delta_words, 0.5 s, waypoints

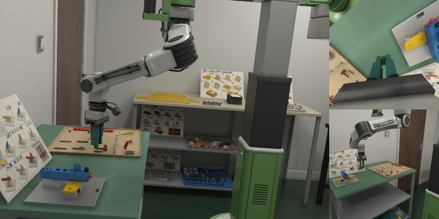R -228 397 1285, 0 100 1, -34 1 -94, 15. Base. Camera 528, 1 20 98, 100 -7 0

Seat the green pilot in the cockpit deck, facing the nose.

R left 62 up 7 near 150 ccw 17 close 15 B500500500
